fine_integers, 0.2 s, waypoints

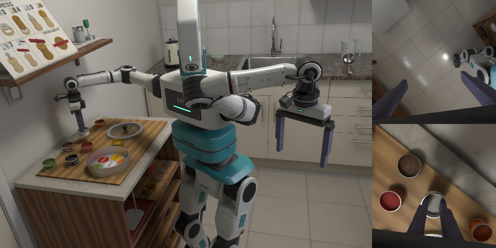R 312 -647 84, 0 0 -100, -52 -86 0, 26. L 138 506 287, 0 0 -100, 0 -100 0, 128. Base. Camera 909 885 811, -59 -68 -44, -72 69 -9
31203,-64663,8440,-30261,8432,20,2606,13832,50637,28742,-31413,-5,6,12800,0,0,0

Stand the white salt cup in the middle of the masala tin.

31786,-60401,10840,-30261,8432,20,3093,13836,50660,28762,-31418,-5,5,12800,-23,1,1
